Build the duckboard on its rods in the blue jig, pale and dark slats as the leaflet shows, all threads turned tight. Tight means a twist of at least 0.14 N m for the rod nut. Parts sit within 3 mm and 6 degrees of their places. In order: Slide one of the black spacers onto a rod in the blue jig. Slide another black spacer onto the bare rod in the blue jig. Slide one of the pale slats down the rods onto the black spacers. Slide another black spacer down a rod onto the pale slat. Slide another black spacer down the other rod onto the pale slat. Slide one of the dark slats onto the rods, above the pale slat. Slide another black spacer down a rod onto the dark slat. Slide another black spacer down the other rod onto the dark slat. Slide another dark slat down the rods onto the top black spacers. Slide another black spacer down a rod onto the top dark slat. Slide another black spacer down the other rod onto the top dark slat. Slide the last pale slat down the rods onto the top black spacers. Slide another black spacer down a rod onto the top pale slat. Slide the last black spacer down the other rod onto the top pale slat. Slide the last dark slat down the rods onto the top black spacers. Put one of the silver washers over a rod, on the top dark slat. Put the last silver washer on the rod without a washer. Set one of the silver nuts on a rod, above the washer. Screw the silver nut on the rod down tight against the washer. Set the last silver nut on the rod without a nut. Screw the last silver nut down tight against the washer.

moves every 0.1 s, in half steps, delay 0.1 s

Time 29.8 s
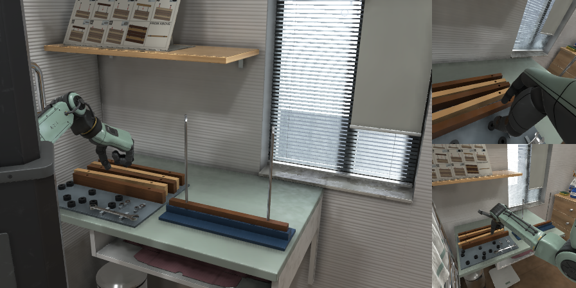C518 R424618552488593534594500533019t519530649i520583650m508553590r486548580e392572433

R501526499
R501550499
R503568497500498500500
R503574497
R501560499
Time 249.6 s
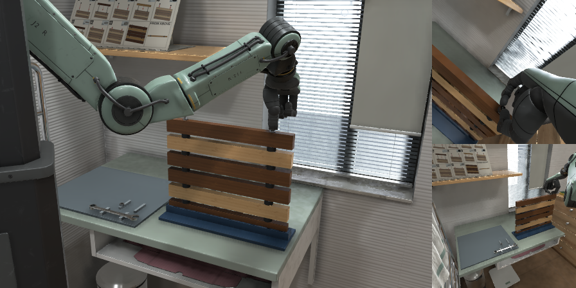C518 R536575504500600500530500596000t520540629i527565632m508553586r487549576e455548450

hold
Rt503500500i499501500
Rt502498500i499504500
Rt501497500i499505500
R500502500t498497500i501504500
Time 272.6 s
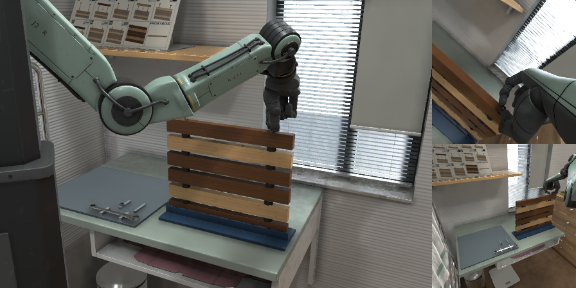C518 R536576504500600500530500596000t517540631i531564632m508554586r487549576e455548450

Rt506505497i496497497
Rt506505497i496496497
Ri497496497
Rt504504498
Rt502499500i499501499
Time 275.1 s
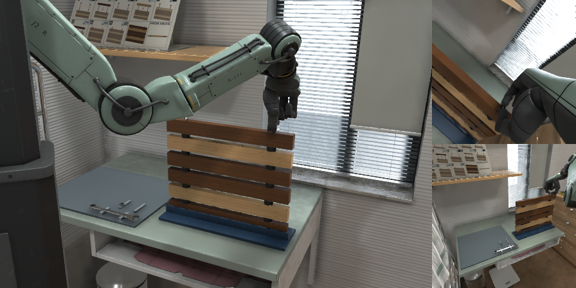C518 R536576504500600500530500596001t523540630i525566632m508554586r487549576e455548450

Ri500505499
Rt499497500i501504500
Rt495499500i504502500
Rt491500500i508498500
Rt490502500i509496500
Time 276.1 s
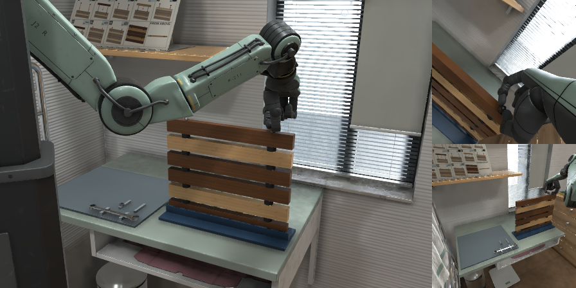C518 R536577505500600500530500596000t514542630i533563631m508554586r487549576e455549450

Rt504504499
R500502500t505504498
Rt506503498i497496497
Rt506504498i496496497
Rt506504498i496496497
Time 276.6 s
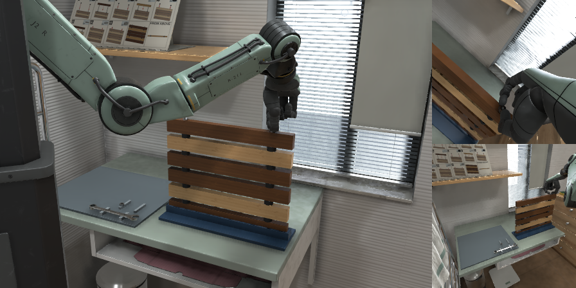C518 R536576504500600500530500596000t519540630i530565632m508554586r487549576e455549450

Rt505504498i496496497
Rt505504498
hold
Rt502499500i500501499
Rt501497499i499504499
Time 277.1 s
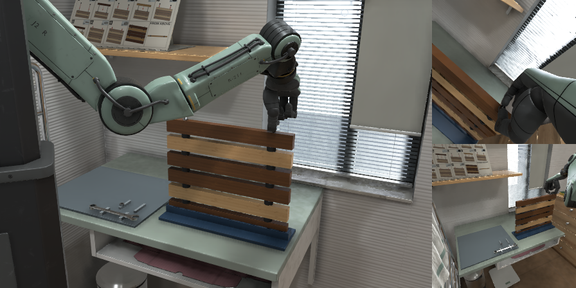C518 R536576504500600500530500596001t523539630i525566632m508554586r487549576e455548450

Ri500505500
Rt497497500i503503500
R500500500t493499500i507500500
Rt490502501i509497500
Rt491503500i507496500
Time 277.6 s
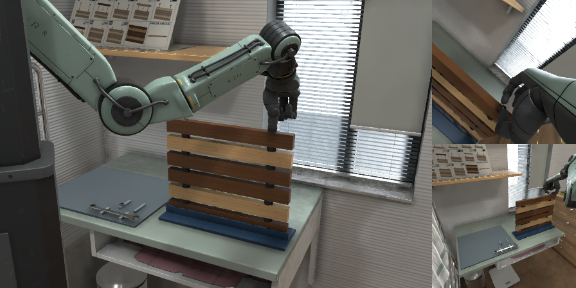C518 R536577504500600500530500596005t517537629i531569631m508554586r487549576e455549450

Rt496505500i503495500
Rt501506499i498494499
Rt505507499i496493498
Rt505505499i496495498
Rt505504499
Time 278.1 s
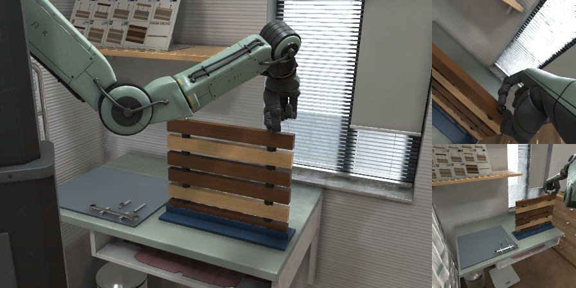C518 R536577504500600500530500596000t514542630i533563631m508554586r487549576e455549450

Rt505504499
Rt506504498i497496497
Rt506504498i496497497
Rt506504497i495497497
Rt506504497
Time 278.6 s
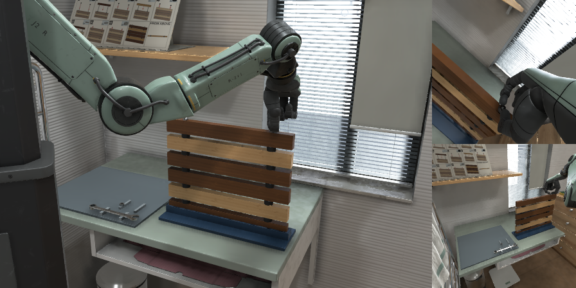C518 R537577504500600500530500596000t518541630i530565632m508554586r487549576e455548450

Rt506504498i497496497
hold
Rt503499500i499500499
Rt501497500i499503499
Rt501496500i499505500
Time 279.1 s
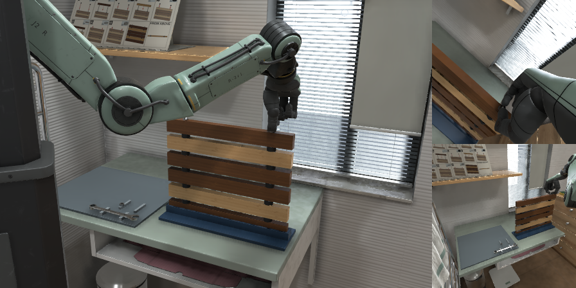C518 R536577504500600500530500596001t523539629i525566631m508554586r487549576e455548450

Rt498497500i501504500
Rt494499500i505501500
Rt491501500i509498500
Rt490503500i509496500
Rt494504500i505495500
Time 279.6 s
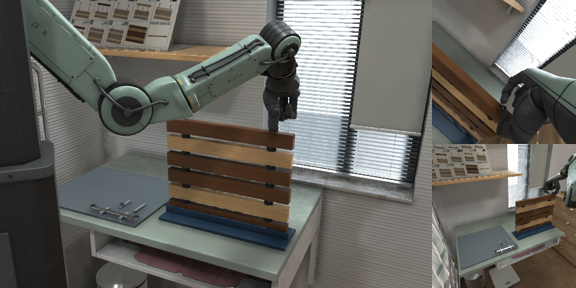C518 R536577505500600500530500596004t514537629i533568631m508554586r487549576e455549450

Rt500506500i500494499
Rt504507499i496493498
Rt505507499i496494498
Rt505504499
Ri497496498
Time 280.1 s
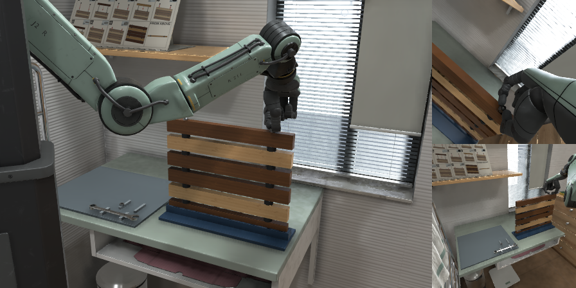C518 R536577504500600500530500596000t514542630i533563631m508554586r487549576e455549450

Rt506504498i496497498
Rt506504498
Rt507504497i496497497
Rt506504497i496496497
Rt506504497
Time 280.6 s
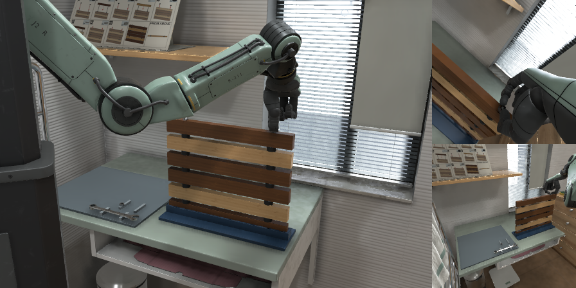C518 R536577504500600500530500596000t519540630i528565632m508554586r487549576e455548450

Ri498496497
Rt504505499
Rt502498500i499502499
Rt501497500i499505500
Ri500505500
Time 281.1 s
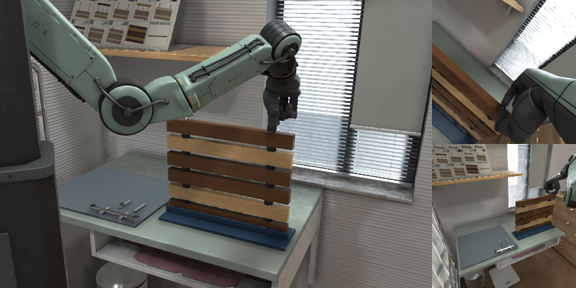C518 R536577504500600500530500596002t523539629i525566631m508554586r487549576e455548450

Rt496498500i504503500
R500500500t492500500i508499500
Rt489502500i509496500
Rt492503500i506495500
Rt498504500i502495499
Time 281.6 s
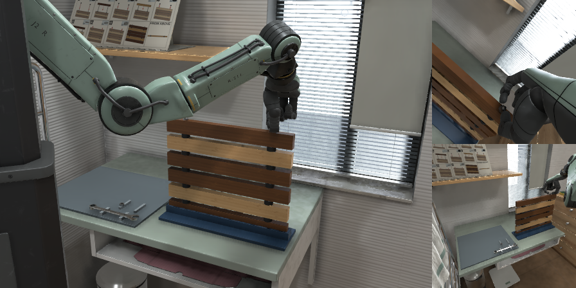C518 R536577505500600500530500596004t514538629i533568631m508554586r487549576e455549450

Rt503506500i498494499
Rt505507499i496493498
Rt505505499
Ri497496498
Rt505504499i496497498
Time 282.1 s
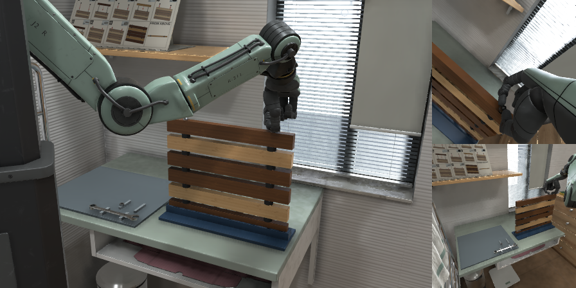C518 R536577504500600500530500596000t515542630i533563631m508554586r487549576e455549450

hold
Rt506504498i496497497
Rt506504498i496496497
Rt506504498i496496497
Rt505504498
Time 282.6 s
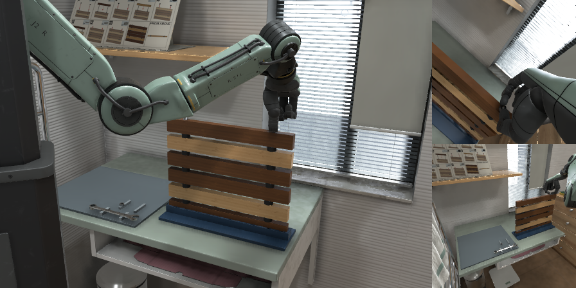C518 R536577504500600500530500596000t520541630i528566632m508554586r487549576e455549450

Rt505504498i499495497
Rt502499499i499500499
Rt501497499i499503499
Rt500496499i499505499
Rt498497500i502504500
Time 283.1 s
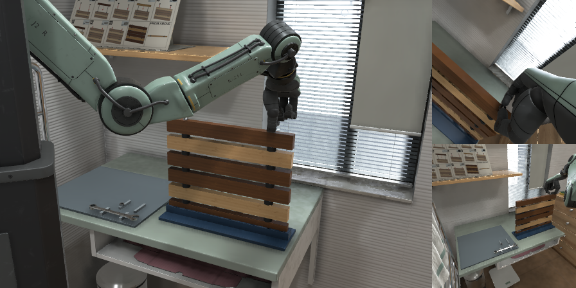C518 R536577504500600500530500596004t523538629i524569631m508554586r487549576e455549450

Rt493499500i506501500
Rt490502500i509497500
Rt490503501i508496500
Rt496504501i504495500
Rt501506500i499494499
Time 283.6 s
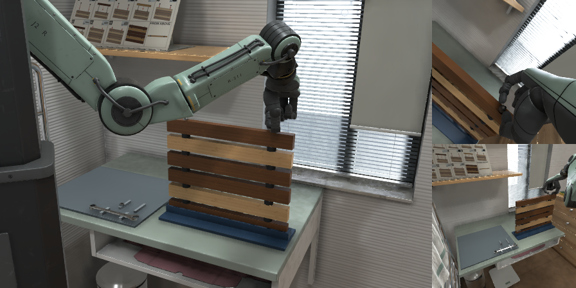C518 R536577505500600500530500596003t512539629i534567631m508554586r487549576e455549450

Rt505507498i496493498
Rt505506499i496494498
Rt505504499
Ri497496498
Rt505503498i496496497
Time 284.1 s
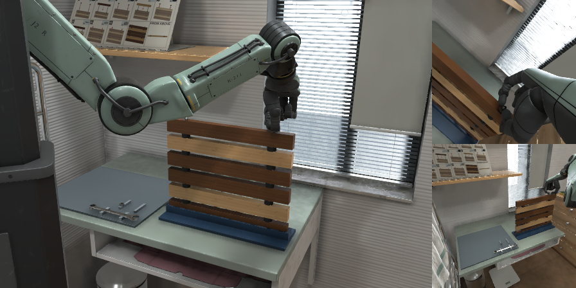C518 R536577505500600500530500596000t515542630i532564632m508554586r487549576e455549450

Rt506503498i496497497
Rt507503498i496496497
Rt506504498i496496497
Rt506504498
hold
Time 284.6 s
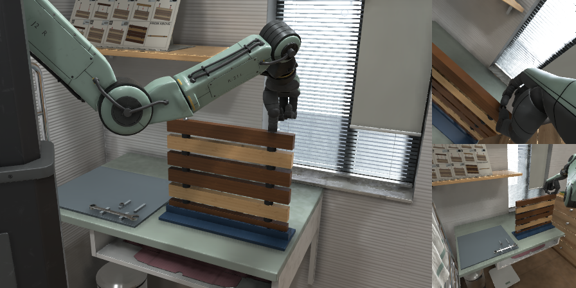C518 R536577505500600500529500596001t521540630i526566632m508554586r487549576e455549450

Rt502500500i499500499
Rt501497500i499502499
Rt501496500i499505499
Rt499497500i500504500
Rt495499500i504502500
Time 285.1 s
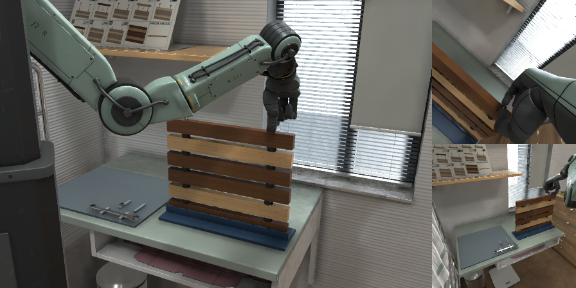C518 R536577504500600500530500596005t524537629i524569631m508554586r487549576e455549450

R500500500t491501500i508498500
Rt490503500i509496500
Rt493503500i506495500
Rt499505499i501495499
Rt503506499i497494498
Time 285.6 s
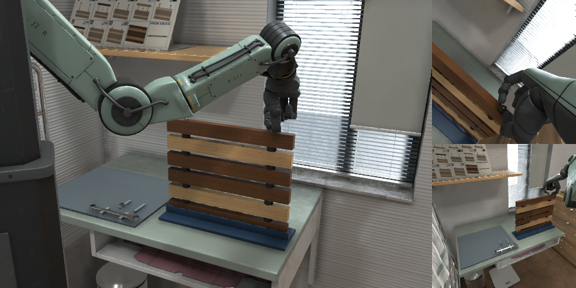C518 R536577505500600500530500596000t512540629i534565631m508554586r487549576e455549450

Rt505507499i496493498
Rt505504500i497495499
Rt505504499i497496498
Rt505504498i496497497
Rt506503498i496497497
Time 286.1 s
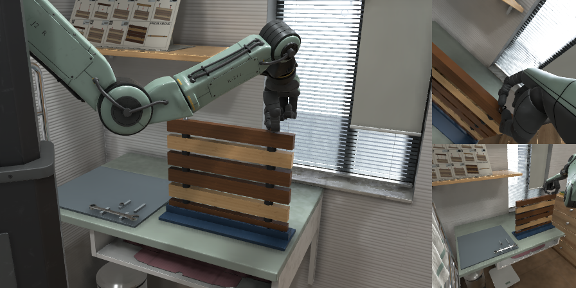C518 R536577505500600500529500596000t515542630i532564632m508554586r487549576e455549450

Rt507503498i496496497
Ri496495497
Rt506504499i496495497
Rt505505498
Rt504505498
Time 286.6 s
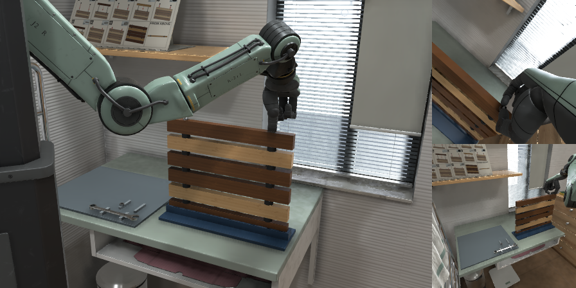C518 R536577505500600500529500596001t522540629i526567633m508554586r487549576e455549450

Rt502499500i500500499
Rt501497500i500504499
Rt500496500
Rt497497500i503503499
Rt492500500i506500499
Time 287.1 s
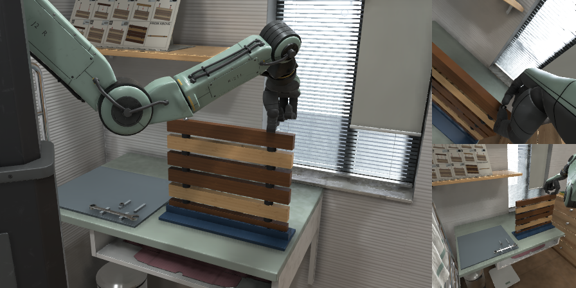C518 R536577504500600500530500596006t523536629i526570631m508554586r487549576e455549450

Rt490502500i509497500
Rt491503500i507496500
Rt497504500i503495500
Rt501506500i498494499
Rt505507499i496493498
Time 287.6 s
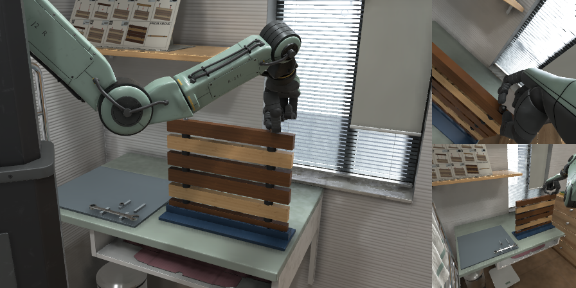C518 R536577505500600500530500596000t513541629i534564631m508554586r487549576e455549450

Rt505505499
Rt505504499i497496498
hold
Rt505503498i496496497
Rt506503498i496497497
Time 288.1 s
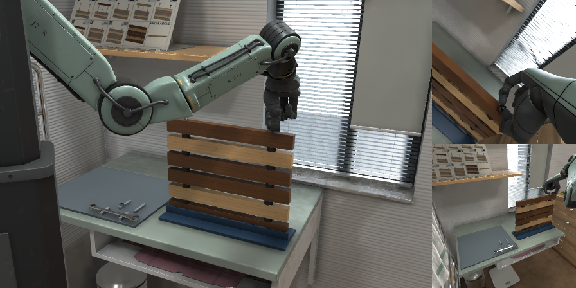C518 R536577504500600500530500596000t515542630i532564632m508554586r487549576e455549450

Rt507503498i496497497
Rt507504499i496496498
Rt506504499i497496498
hold
Rt503499500i499500499
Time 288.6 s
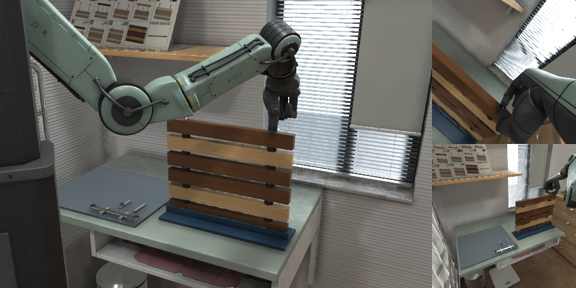C518 R537576504500600500530500596001t521540630i525566632m508554586r487549576e455548450

Rt502497500i499503499
Rt502496500i499505499
Rt499497500i502504500
Rt494499500i505501500
R499500499t491501500i509498500
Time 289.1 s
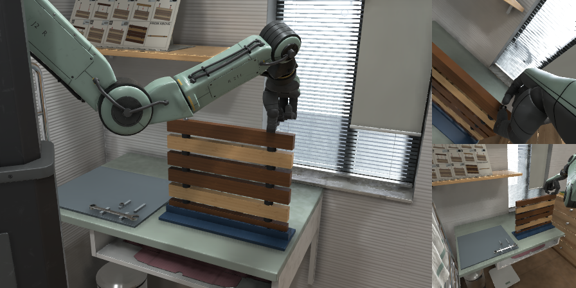C518 R536577505500600500530500596006t521536629i527570631m508554586r487549576e455549450

Rt490503500i508496500
R500500500t494504500i505495500
Rt500505499i500494499
Rt504507499i497493498
Rt505507499i496494498
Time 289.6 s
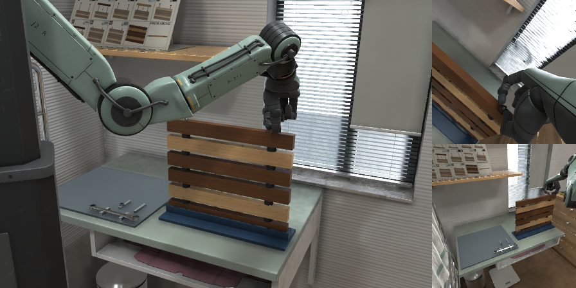C518 R536577504500600500530500596000t513541629i534564630m508554586r487549576e455549450

Rt504504500
Rt504504499i496496498
Rt505503499
Ri496496497
Rt506503499
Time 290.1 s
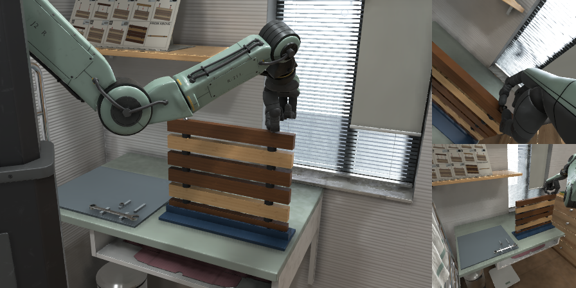C518 R536577505500600500529500596000t515543629i531565632m508554586r487549576e455549450

Rt505502499i496496497
Rt505502499i497495496
Rt504502499
hold
Rt500497501i500501499
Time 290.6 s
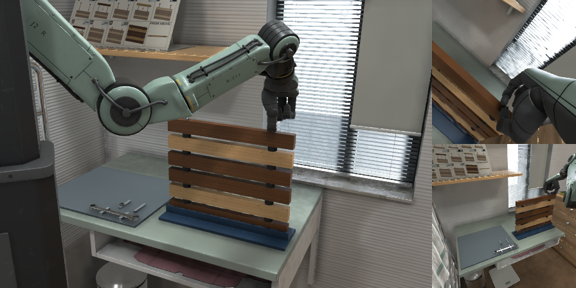C518 R536577505500600500529500596000t520541629i528566632m508554586r487549576e455549450

Rt499496500i500504499
Ri501504499
Rt496498500i503502500
Rt494500500i505499500
Rt493502500i506497500
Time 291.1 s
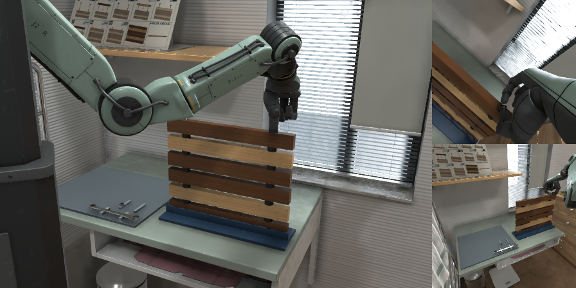C518 R537577504500600500530500596005t517538629i531569631m508554586r487549576e455549450

Rt495503500i504496500
Rt499504500i501495499
Rt503506499i498494498
Rt505507499i496493498
Rt505505500
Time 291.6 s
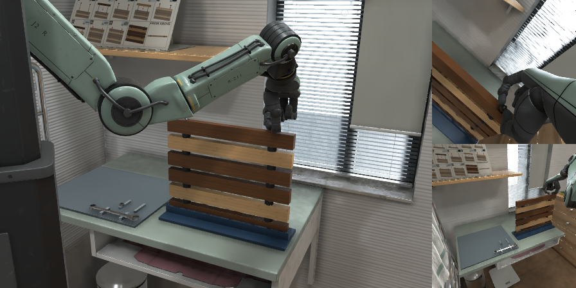C518 R536577504500600500530500596000t514542629i533563630m508554586r487549576e455549450

Rt504504499
hold
Ri497497498
hold
hold
Rt504503499
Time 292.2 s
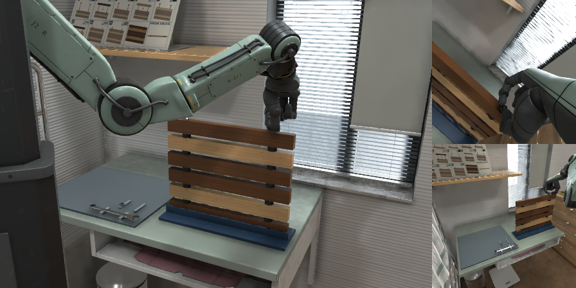C518 R536577505500600500529500596000t515543629i532564632m508554586r487549576e455549450

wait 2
Rt502503499
Rt499500500i500499498
Rt497497500i503502499
Rt497496500i503503499
Rt500495500i500504500
Rt504496500i496504500
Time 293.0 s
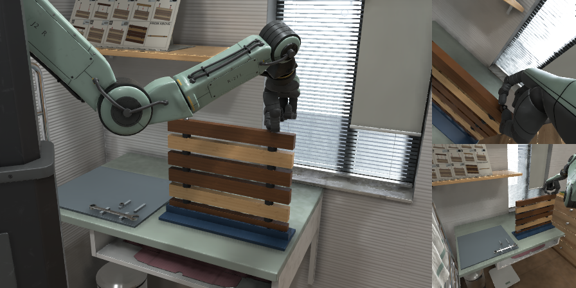C518 R536577504500600500530500596001t514540629i534566631m508554586r487549576e455549450

Rt507497500i493504500
Rt507498500i494502500
Rt500501500i500501500m500500501
Rt502502500i498504500m500499503r500499503
Ri496504500
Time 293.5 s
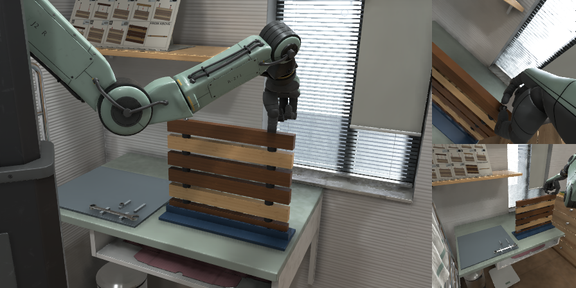C518 R536577504500600500530500596006t520537629i528570631m508553587r487549577e455549450

R500500500500498500500
R499500499500486500500t501498499i498503499r500500501
R499498499500470500500
R500498500500454500500t500498500
R500500503500442500500
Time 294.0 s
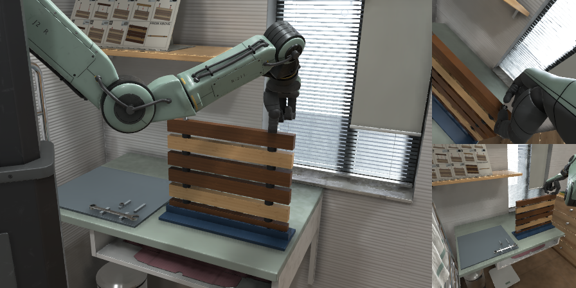C518 R536577504500600500514500599009t522536628i524576630m508553589r487549580e460544450

R500500503500438500500
R497498503500436500500
R496498501499438501500
R499498501499440501500
R499498501500452500500
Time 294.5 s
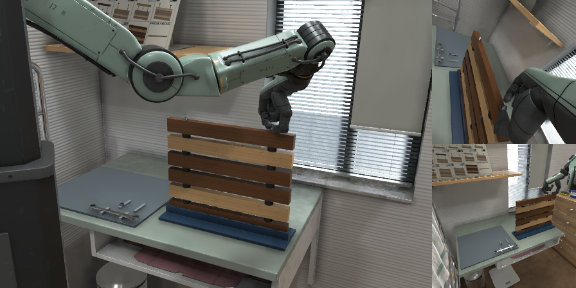C518 R536577505500600500461500592009t522536629i524576630m508553589r487549580e471531454

R499498501500468500500
R499498499500484500500
hold
hold
hold
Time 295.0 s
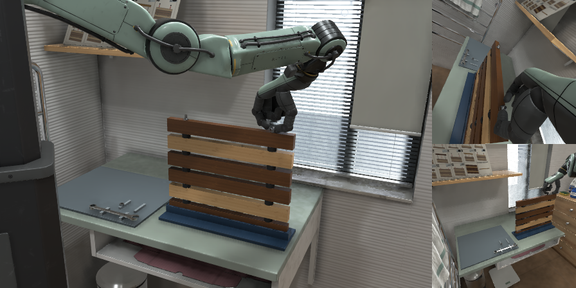C518 R536577505500600500438500578009t522536629i524576630m508553589r487549580e477521458

R499502501t500502500i500499500
Rt500505500i500496501
R499500501
Rt500499500i500495500
Ri501494500
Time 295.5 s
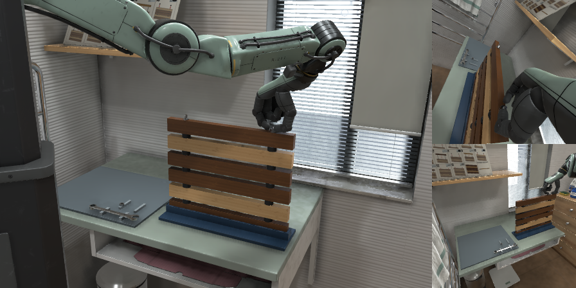C518 R535577505500600500438500578005t522539629i524573631m508553589r487549580e477521458

Ri501494500
Rt500499500i501495500
Ri501494500
R500500500500508500500t500504499i500498499
R500500500500514500500t501511496i501493495m500500497r500500497
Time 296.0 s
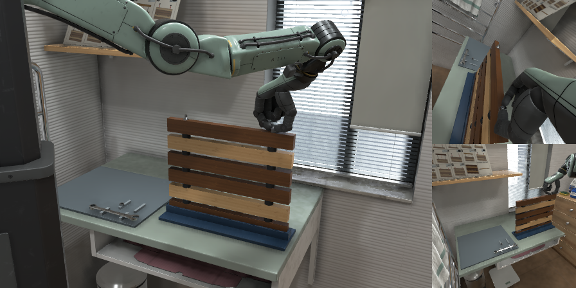C518 R535577505500600500438500578003t522537629i525565631m508553589r487549580e477521458

Rt502517493i503488491m500499496r500500496
Rt502518491i503484489
Rt503519491i504482489m500500496r500500497
R500500500500504500500m500500496r500500497
R500500500500516500500t502519491m500500496r500500497
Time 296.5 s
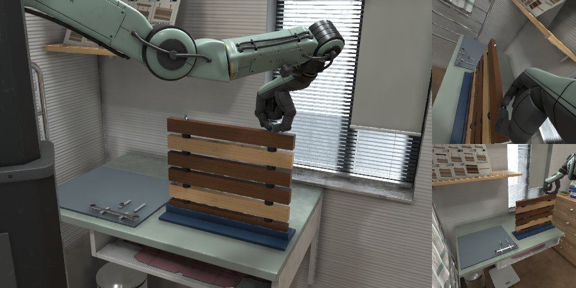C518 R536577505500600500443500582001t522539629i525565631m508552584r487549575e475524457

R499502499500528500500i504482488m500500496r500501497
R500502497500534500500m500500496r500501497
R501502499500538500500
R500502500500538500500m500501497r500501497
R500502500500538500500
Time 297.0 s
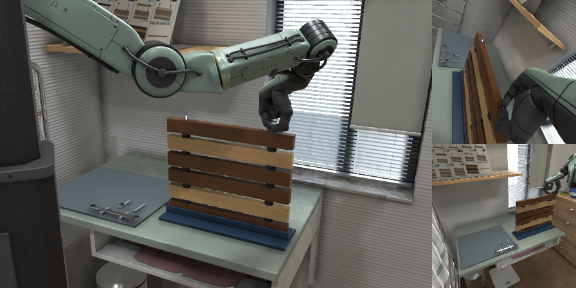C518 R536577505500600500469500595000t522539629i525565632m509552578r487550570e468535453

R500502500500538500500
R499502499500538500500m500501499r500501498
R499502499500538500500
R499502499501538499500
R500502500501538499500
